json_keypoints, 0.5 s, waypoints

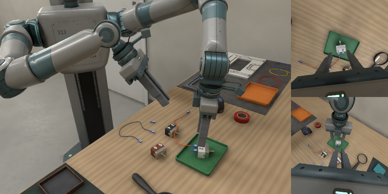R 638 250 221, 25 55 -80, 91 -41 0, 12. L 672 369 75, -3 -6 -100, 91 -41 0, 60. Camera 1242 54 608, -84 19 -51, 25 97 -4
{"right": {"points": [609.0, 183.5, 317.2, 623.7, 256.1, 221.4, 653.3, 242.9, 221.5]}, "left": {"points": [674.6, 376.2, 194.8, 708.0, 352.3, 75.1, 635.0, 385.5, 75.0]}}

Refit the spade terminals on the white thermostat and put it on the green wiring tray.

{"right": {"points": [608.9, 183.3, 317.0, 623.6, 256.1, 221.4, 653.2, 243.0, 221.5]}, "left": {"points": [627.8, 364.4, 242.4, 661.2, 341.4, 122.5, 588.2, 374.6, 122.6]}}
